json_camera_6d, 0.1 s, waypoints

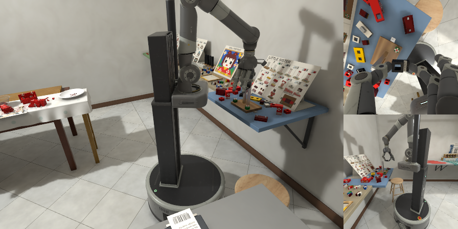R 456 -182 1311, 8 89 45, -70 37 -62, 43, tips 0 -35 176, 30 95 176, 0 32 177, -30 94 176. Base. Camera 1427, -7 -89 -45
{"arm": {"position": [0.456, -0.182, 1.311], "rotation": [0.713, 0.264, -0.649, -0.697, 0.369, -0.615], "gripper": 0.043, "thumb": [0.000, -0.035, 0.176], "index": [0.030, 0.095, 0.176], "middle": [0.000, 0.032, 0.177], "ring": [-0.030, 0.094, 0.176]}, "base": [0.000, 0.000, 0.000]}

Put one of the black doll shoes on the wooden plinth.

{"arm": {"position": [0.464, -0.221, 1.325], "rotation": [0.535, 0.349, -0.769, -0.842, 0.294, -0.452], "gripper": 0.029, "thumb": [0.000, -0.030, 0.175], "index": [0.030, 0.095, 0.176], "middle": [0.000, 0.025, 0.176], "ring": [-0.030, 0.094, 0.176]}, "base": [0.001, 0.000, 0.000]}
